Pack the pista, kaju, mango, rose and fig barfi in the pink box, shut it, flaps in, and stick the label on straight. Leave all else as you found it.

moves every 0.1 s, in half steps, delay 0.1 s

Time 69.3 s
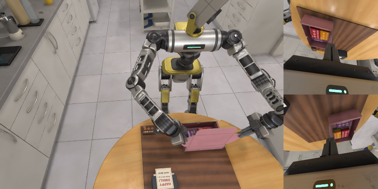C552 R547699330553585504492500600002e485664391 L613699335447585495508500400002e660678403

R502500506500522500500 L497498507500480500500
R501500509500528500500 L497500509500472500500
R501500512500534500500 L495500511500466500500
R503500512500536500500e466504518 L495500511500464500500
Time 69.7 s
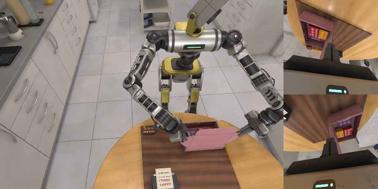C552 R547699331553585494509501600002e481666394 L613699336449585486525499403002e662680406

R503500512500536500500 L495500511500464500500
R505500514500536500500 L493500512498464501500
R505500514499536498500 L493500512498464501500
R506500515499536498500 L492500513498462501500
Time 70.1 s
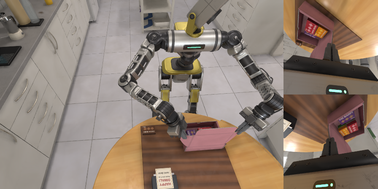C552 R547699334550584480536501593002e474668398 L612699339454584473549498413002e665684411

R507500514497536499500 L491500511496462501500
R507502514497536499500 L491500511496464501500
R507502514496536498500 L491500511497464502500
R509502513496536498500 L491502511495462503500
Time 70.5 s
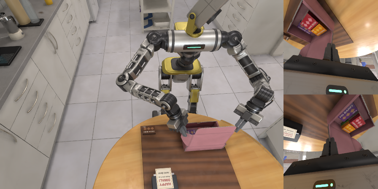C552 R548699337543583465560503580002e471669401 L610699342463583459570497429002e667687416

R509502513496534498500 L490502510494462502500
R509504513498534497500 L490502510496464501500
R511504512498534497500 L491502508495466503500
R512504514495534496500 L491502508493466504500
